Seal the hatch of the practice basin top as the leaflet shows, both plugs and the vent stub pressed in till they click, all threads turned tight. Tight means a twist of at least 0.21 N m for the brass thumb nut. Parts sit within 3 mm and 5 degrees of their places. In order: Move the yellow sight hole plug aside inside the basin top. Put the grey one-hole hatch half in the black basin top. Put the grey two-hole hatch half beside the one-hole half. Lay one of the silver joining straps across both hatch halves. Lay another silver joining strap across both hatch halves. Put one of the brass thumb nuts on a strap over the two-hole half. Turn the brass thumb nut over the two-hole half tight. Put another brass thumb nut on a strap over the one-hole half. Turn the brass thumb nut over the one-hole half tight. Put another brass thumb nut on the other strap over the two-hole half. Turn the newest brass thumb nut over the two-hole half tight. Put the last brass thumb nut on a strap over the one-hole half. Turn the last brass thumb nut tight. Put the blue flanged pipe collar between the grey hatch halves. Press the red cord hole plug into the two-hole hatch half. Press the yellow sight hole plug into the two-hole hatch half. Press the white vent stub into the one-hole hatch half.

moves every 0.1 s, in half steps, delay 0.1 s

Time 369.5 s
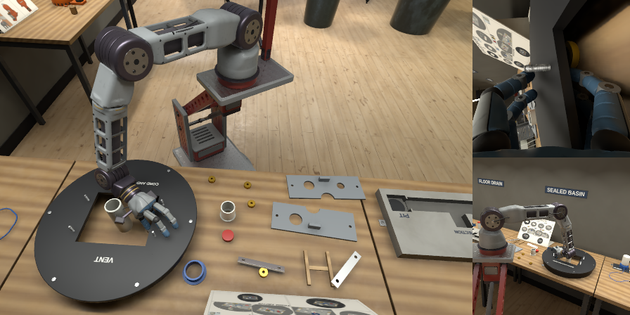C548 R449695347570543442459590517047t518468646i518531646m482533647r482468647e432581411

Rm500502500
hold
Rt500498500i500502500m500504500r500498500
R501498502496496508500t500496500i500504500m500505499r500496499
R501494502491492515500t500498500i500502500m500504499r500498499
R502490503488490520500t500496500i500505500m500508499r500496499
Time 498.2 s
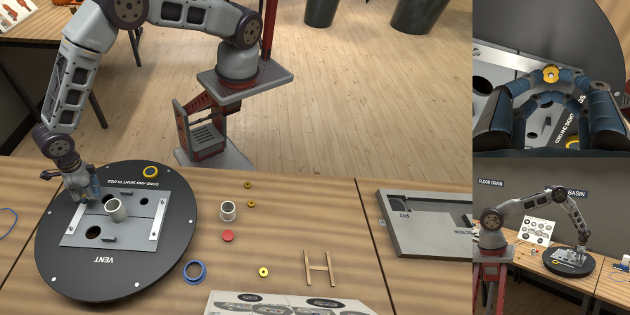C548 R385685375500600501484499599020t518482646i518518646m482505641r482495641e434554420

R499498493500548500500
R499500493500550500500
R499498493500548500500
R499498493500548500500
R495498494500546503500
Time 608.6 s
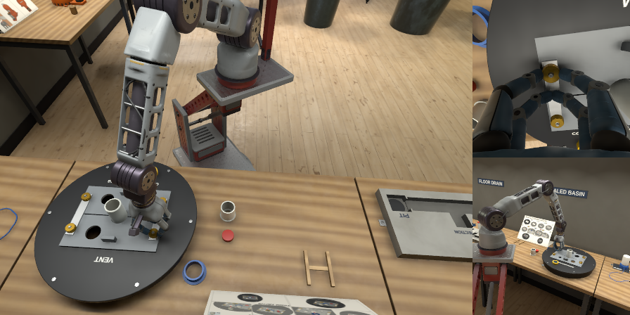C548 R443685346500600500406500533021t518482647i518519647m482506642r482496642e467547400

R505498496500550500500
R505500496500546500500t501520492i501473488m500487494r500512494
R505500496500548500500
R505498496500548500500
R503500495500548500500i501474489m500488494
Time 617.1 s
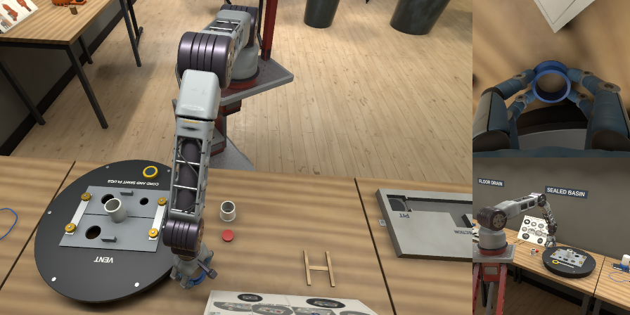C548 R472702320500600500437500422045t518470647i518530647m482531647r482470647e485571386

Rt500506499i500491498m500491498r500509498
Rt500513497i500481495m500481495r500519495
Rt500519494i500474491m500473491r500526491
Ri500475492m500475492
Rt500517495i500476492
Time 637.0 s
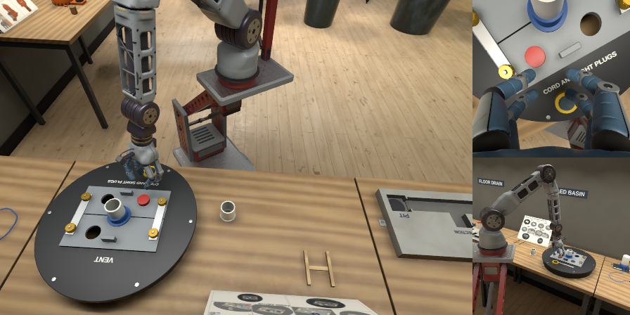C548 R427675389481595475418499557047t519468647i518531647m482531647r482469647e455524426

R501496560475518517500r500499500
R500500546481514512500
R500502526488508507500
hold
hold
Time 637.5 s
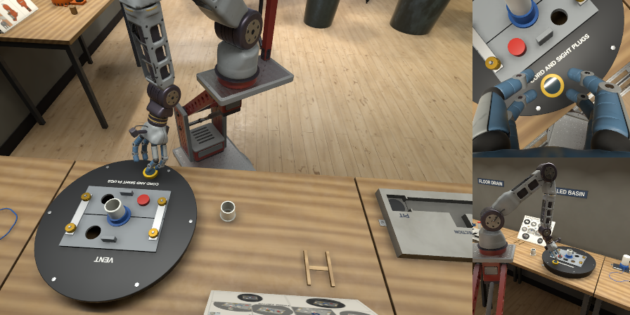C548 R427674401467587463426501567048t519468647i518532647m482532647r482468647e451525428

hold
hold
R499504498509500493500
R498508497519500485500
R496510495527500476500
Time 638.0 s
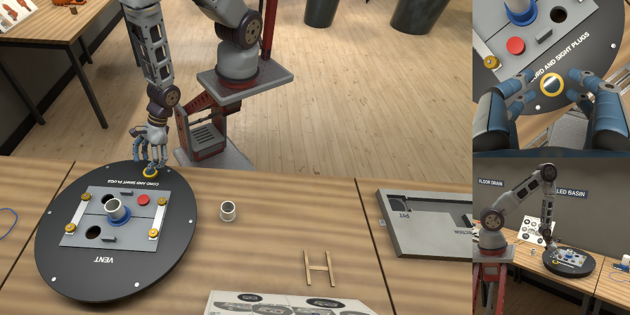C548 R427675401472590468426500567048t519468647i518532647m482532647r482468647e452524428

R496514495533500471500
R495516497537500469500
R496520498537500469500
R496522498529500475500
R499526496521500481500
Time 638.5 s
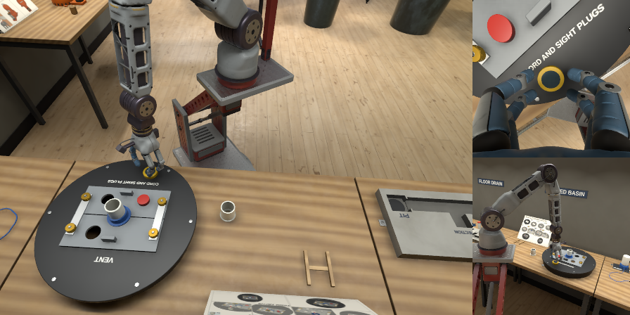C548 R427680401496600495426500567048t519468647i518532647m482532647r482468647e450527426

R499528498513500490500
R500526500
R500520500
R500514500
R500508500
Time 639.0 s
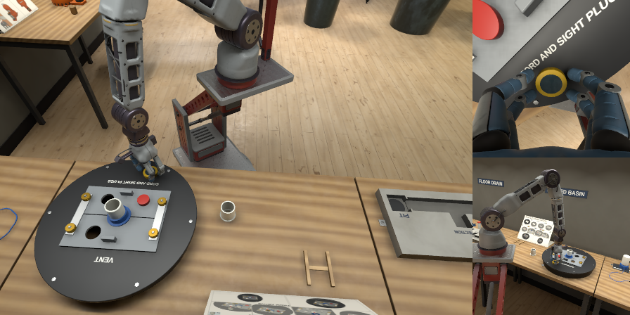C548 R427686400501600500426500567048t519468647i518532647m482532647r482468647e447533423

hold
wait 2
Rt500504500i500497500m500496500r500504500
Rt500505500i500495500m500495500r500505500
Rt500505500m500495500r500505500
Rt500505500i500495500m500495500r500505500
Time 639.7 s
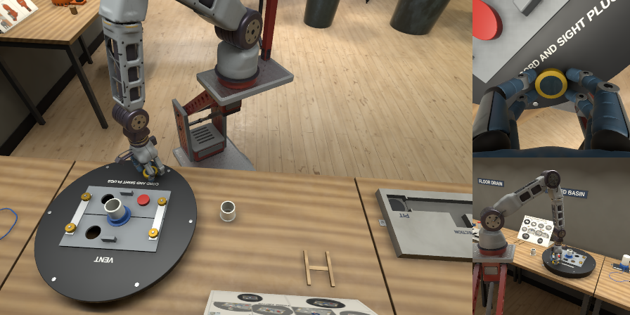C548 R427686400500600500426500567040t519472647i518529647m482528647r482472647e447533423

Rt500505500i500495500m500495500r500505500
Rt500505500i500495500m500495500r500505500
Rt500501500i500499500m500499500r500501500
Rt500509497i500488496m500487496r500513496
Rt500518493i500475490m500475490r500525490
Rt500524490i500467486m500466485r500533485
hold
Ri500469487
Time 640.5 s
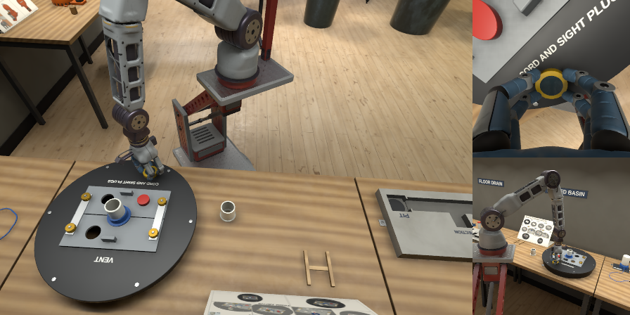C548 R427686401500600500426500567030t519478646i518523646m482523646r482477646e447533423

Rm500469487
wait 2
R499492498
R495484497500504500500
R485474487500514500500
R473466475500524500500
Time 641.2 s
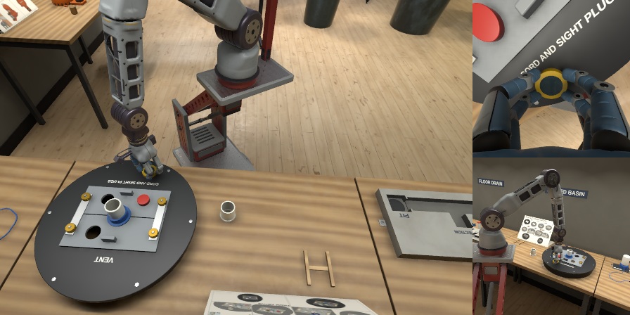C548 R426683399500600500428500570030t519478646i518523646m482523646r482477646e448531424

R458458459500538500500
R444452447500550500500
R431456437500560500500
R426464434500564500500
R426484431500564500500
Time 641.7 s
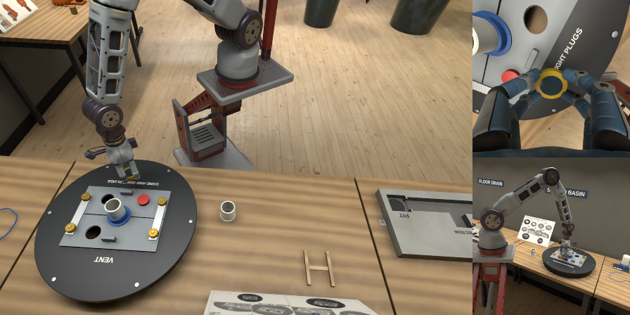C548 R411673386501600500466500594030t519478646i518523646m482523646r482477646e447531425

R431500435500560500500
R443520446500550500500
R456528460500538503500
R473530475500524503500
R486522485498512501500
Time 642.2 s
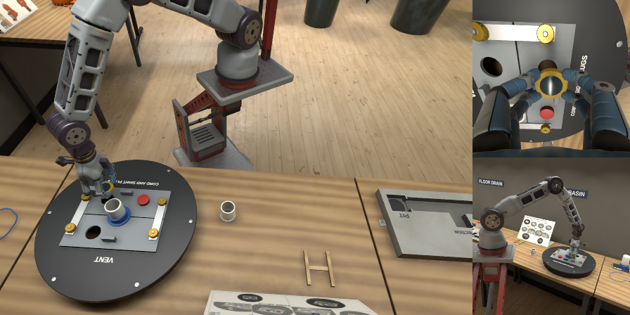C548 R397677374500600501505499600030t519478646i518523646m482523646r482477646e441543420

R494514495
hold
hold
hold
R502506499
R502514499
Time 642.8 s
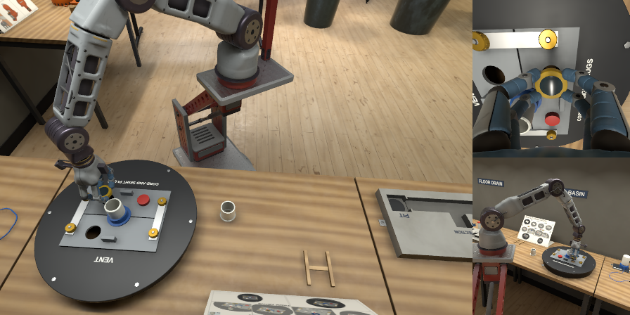C548 R397679374500600500507500600030t519478646i518523646m482523646r482477646e440545419

R500522500
R501524502
R500522500
R500518500
R500516500
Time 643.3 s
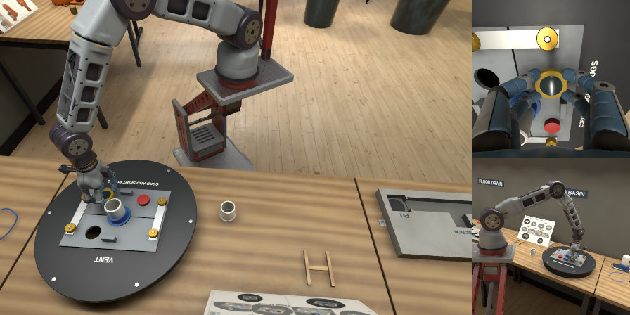C548 R397684374500600500507500600030t519478646i518523646m482523646r482477646e439548418

R500516500i501470487m501470487r501531486
R500518500i501469487m501470487r501531487
R500522500i501469487m501469487r501531487
R500524500t498521492i501469487m501469487r501531487
R502522499i501469487m501469487r501531487
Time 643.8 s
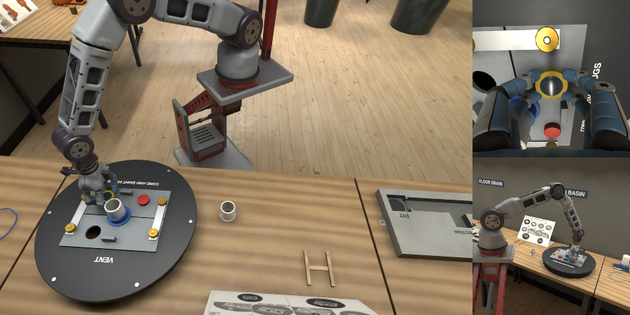C548 R397686374500600500507500600029t519478646i518524645m482523646r482477645e438550417

hold
R501520502
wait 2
R503510500
R503500500
R501500502500500500500
hold
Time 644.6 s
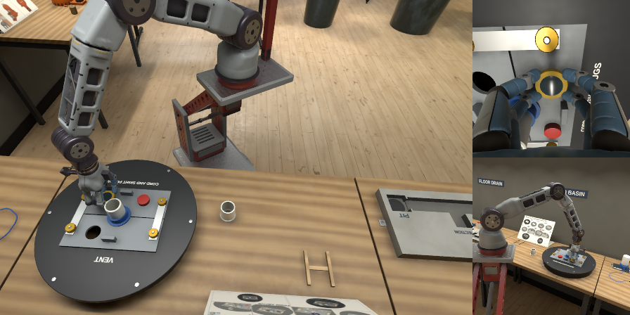C548 R397686374500600500507500600030t519478646i518523646m482523646r482477646e439550417

hold
Rt500516494i500477491m500476491r500524491
Rt500506498i500492498m500492498r500509498
Rt500499500i500500501m500500501r500500501
Ri500501500m500501500r500499500
Rt499500500
Rt499500499i500500499m500501499r500500499
Rt499498500i500502500m500503500r500498500
Rt500495500i500505500m500505500r500496500
R502500499t500494500i500506500m500506500r500495500
Rt500494500i500504500r500495500
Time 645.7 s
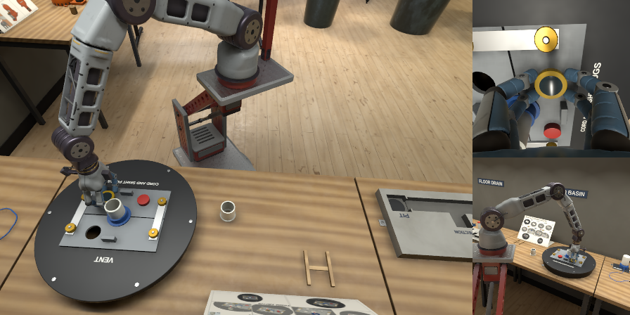C548 R397686374500600500507500600042t519471646i518529646m482529646r482471646e439550417

Rt500498501i500501501m500503501r500496501
Rm500500501r500499501
Rt500502500
Rr500501500
Rm500499500
R500500500
R500490500
R500476500m500499500
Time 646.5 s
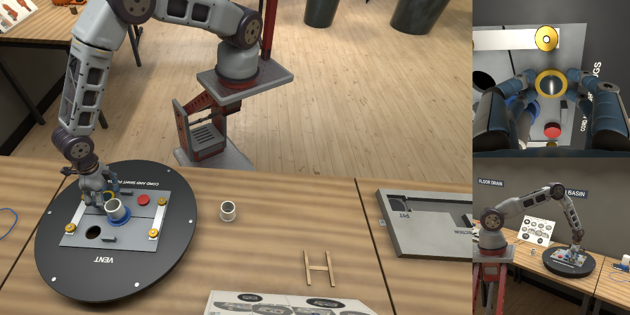C548 R397686374500600500507500600044t519470646i518530647m482531647r482469647e439549417

R500452500495498504500
R501434502490498510500t500499500i500501500m500501500
R510418503484496515500
R521418501479492519500
R541430501474488522500
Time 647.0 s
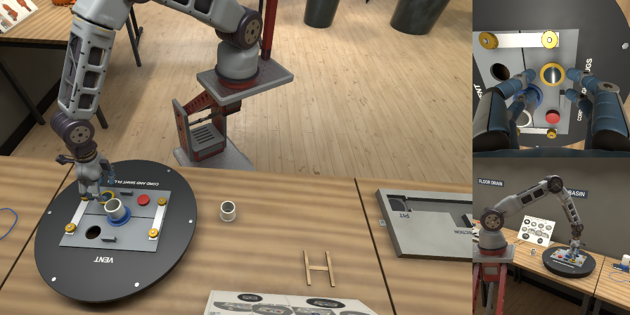C548 R398671374492599492504509600046t519469646i518531647m482531647r482469647e446533424

R564452501474486525500
R591482500473482527500
R610504498471476525500
R620516500472474522500
R621518499473474521500
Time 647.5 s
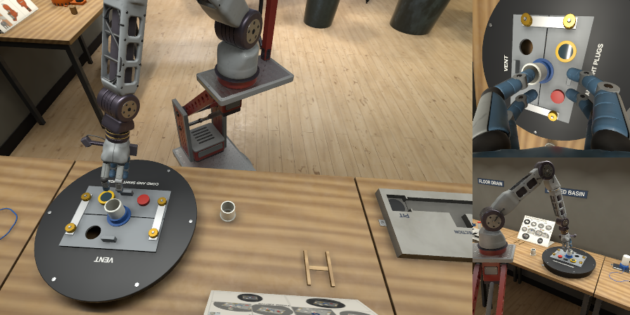C548 R418663372474590466484531594046t519469646i518531647m482532647r482469647e460521426

R624520497476472518500
R623522495483472514500
R622520496489470509500
R620520495494470505500
R622520496498468504500
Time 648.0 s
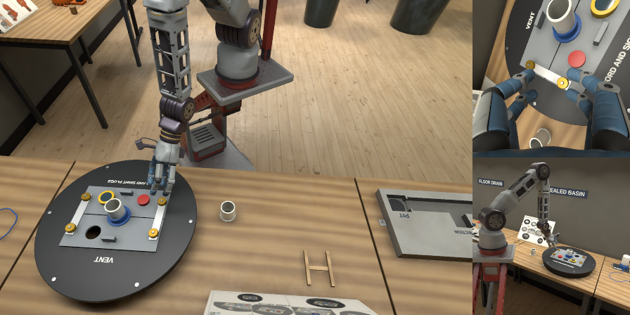C548 R449668370474580446457540581046t519469646i518531647m482532647r482469647e473524415

R620520495500468503500
R619518496501466502500
R619520496501468502500
R613520495500468503500
R602520497500470503500
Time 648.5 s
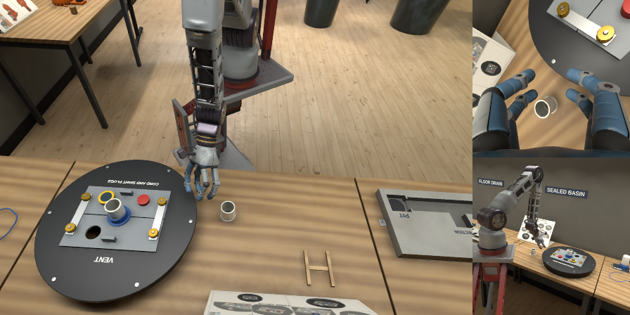C548 R480673369487580441435539566046t519469646i518531647m482532647r482469647e490529405

R580520498501476502500
R559516497501482502500
R532510498
hold
hold
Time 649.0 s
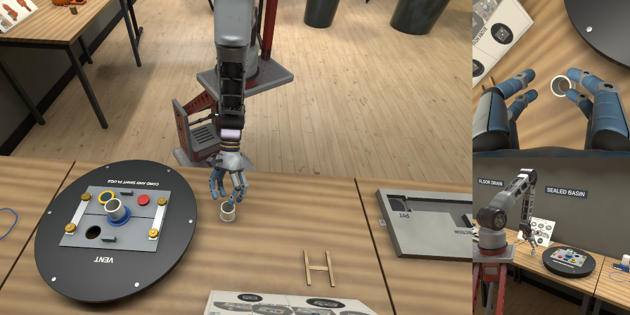C548 R496677368495580440425537555046t519469646i518531647m482532647r482469647e499532402

hold
R500506497512500499500
R500514497526500497500
R501520494542500498500
R499524493552498498500
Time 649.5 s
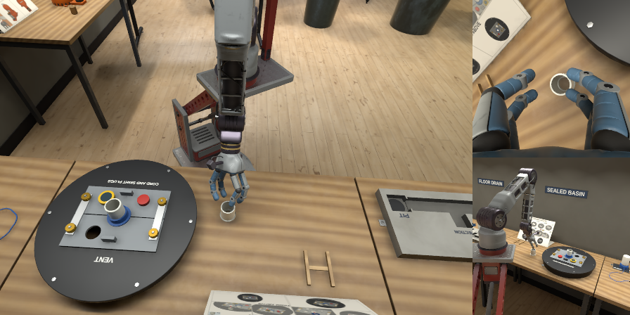C548 R496679368497586450425531559046t519469646i518531647m482532647r482469647e499529404

R501522492550498496500
R498522494544500498500
R498522497542500498500
R502528496539500498500
R503532498533500497500
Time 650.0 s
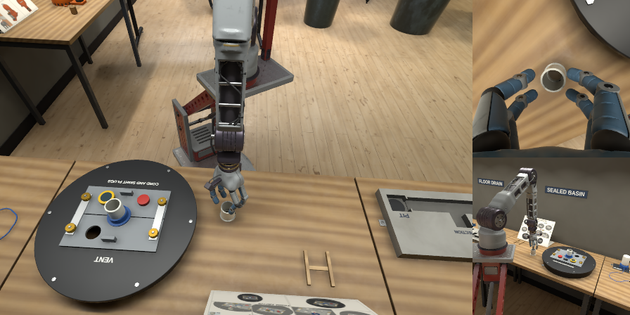C548 R496685367499599488426508566046t519469646i518531647m482532647r482469647e499533401

R500534497520500500500
R499530498
R500524500502500499500
R500516500
R500508500500500500500
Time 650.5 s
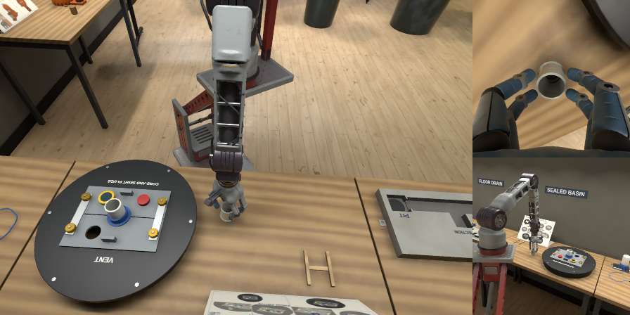C548 R497693367501600500426501567046t519469646i518531647m482532647r482469647e498540397

hold
hold
Ri500499500m500499500r500501500
Rt500504500i500495500m500495500r500504500
Rr500505500
Rt500504500i500494500m500495500r500505500
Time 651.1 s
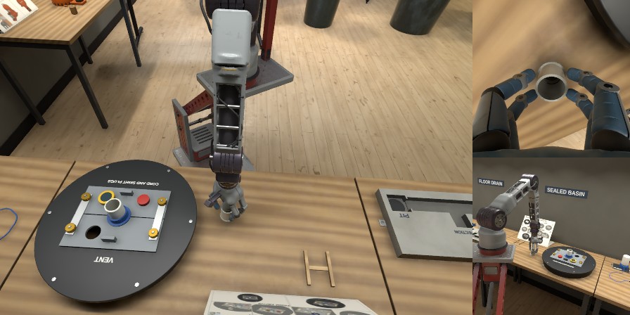C548 R497693367501600500426500567042t519471646i518529647m482529647r482471647e499540396

Rt500504500i500494500m500495500r500505500
Rt500504500i500495500m500495500r500505500
Rt500504500i500498500m500495500r500505500
Rt500501501i500500499m500499500r500500499
Rt500508498i500485496m500487496r500513496
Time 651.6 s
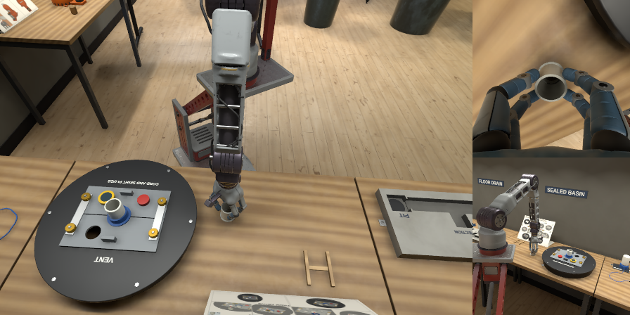C548 R497693367501600500426501567033t519476647i518525647m482524647r482475647e499540396

Rt500520492i500468486m500470487r500530487
Rt500530485i500456476m500457476r500543477
Rt499530485i500458476r500543476
hold
hold
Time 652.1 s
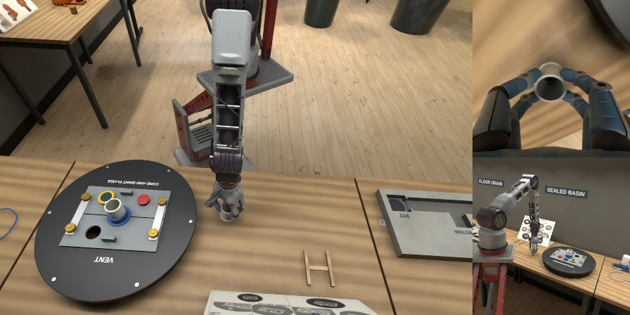C548 R497693367501600500426501567026t520479645i518521646m482520646r482478646e499540396

R499490498t499527487
R493480498500502500500
R479464496500504500500
R464452493500508500500
R442436487500512500500
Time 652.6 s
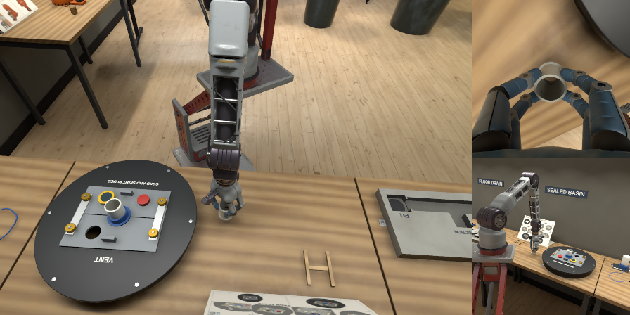C548 R493687366501600500428501569025t520479645i518521646m482520646r482478646e496535400

R425428482500516500500
R410426479500520500500
R402430475501520502500
R395440473503520500500
R389448472500520500500
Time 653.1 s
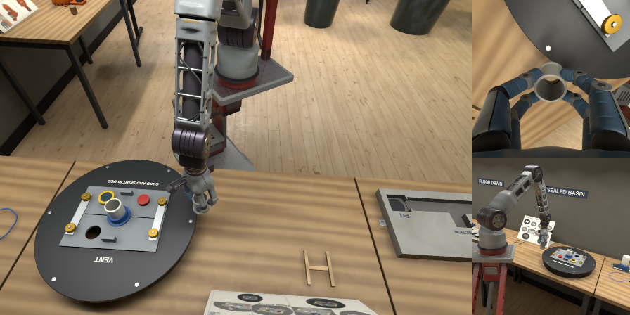C548 R470669361501600500440500580025t520479645i518521646m482520646r482478646e483526410

R385458473500522500500
R384462471501520502500
R383464470501520502500
R381464471500518500500
R380464470498518501500
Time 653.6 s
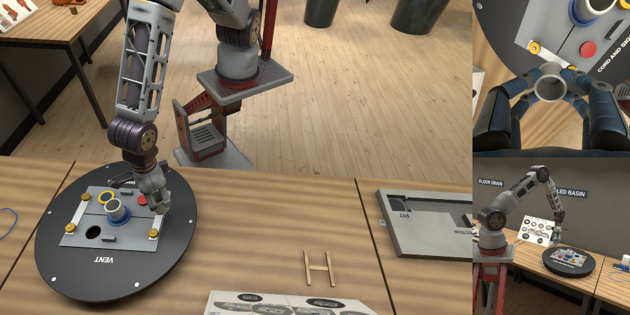C548 R440659355501600500455500589025t520479645i518521646m482520646r482478646e469527413

R381464468500516503500
R383464470501516502500
R384468471500514500500
R391482474500512500500
R402502475498510501500
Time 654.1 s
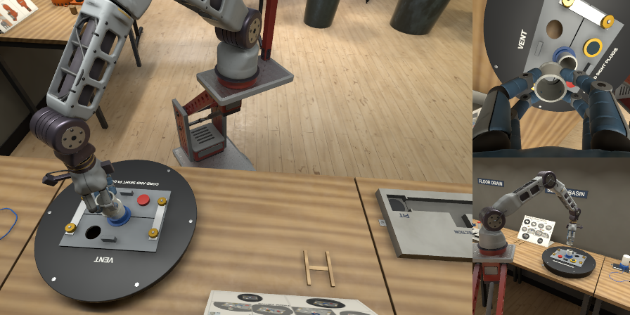C548 R410651348501600500467500594025t520479645i518521646m482520646r482478646e455537414

R420532479500508503500
R439558484500506503500t498528486i501459477m501461478r501542477
R461576490500504500500i501459477m501461478r501542477
R475578494i501459477m501461478r501541477
R488562497498502501500i501459477m501461478r501541477
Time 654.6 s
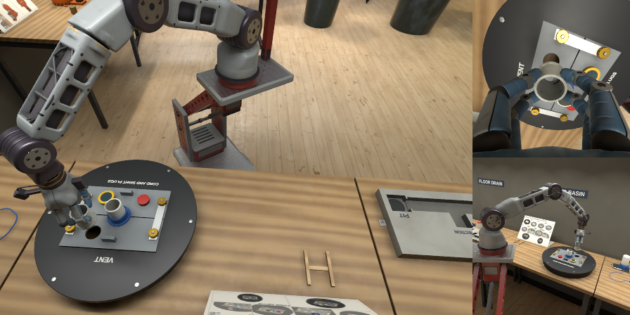C548 R396665345501600500472500596026t520479645i518521646m482520646r482478646e445554409

R495542497i501459477m501461478r501541477
R499520498i501459477m501461478r501541477
Ri501459477m501461478r501541477
Ri502459477m502461478r502541477
Ri502459477m502461478r502541477
Ri502459477m502461478r502541477
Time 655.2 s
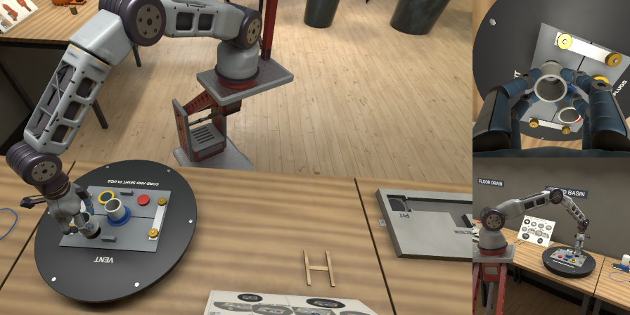C548 R395671344500600500472500596026t520479645i518521646m482520646r482478646e444558408

R500506500i502459477m502461478r502541477
R498514501i502459477m502461478r502541477
R498520501i502459477m502461478r502541477
R498522501i502459477m502461478r502541477
R500522500i502459477m502461478r502541477
R501520502i502459477m502461478r502541477
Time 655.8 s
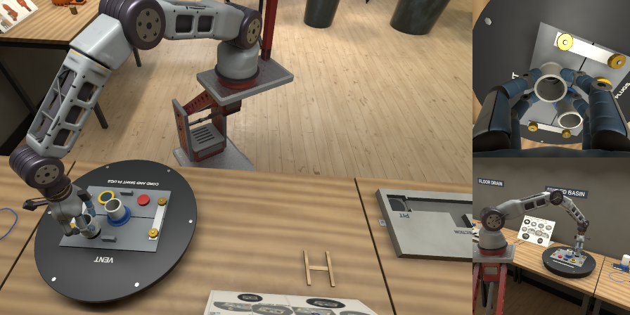C548 R395675344500600500472500596026t520479645i518521646m482520646r482478646e443561407

R500518500i502459477m502461478r502541477
R500516500i502459477m502461478r502541477
R500516500i502459477m502461478r502541477
R500514500i502459477m502461477r502541477
R500520500i502459477m502461477r502541477
